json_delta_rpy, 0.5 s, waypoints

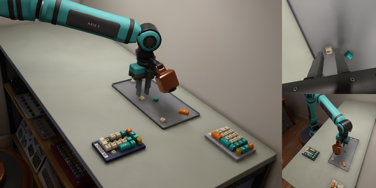R 702 -257 40, 0 0 -100, 100 4 0, 26. Camera 138 -1164 658, 45 73 -51, 87 -48 8

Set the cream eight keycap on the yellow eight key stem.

{"arm": {"position": {"x": 0.5, "y": 0.6, "z": -20.9}, "rotation": {"roll": 0.1, "pitch": 0.1, "yaw": 0.5}}}
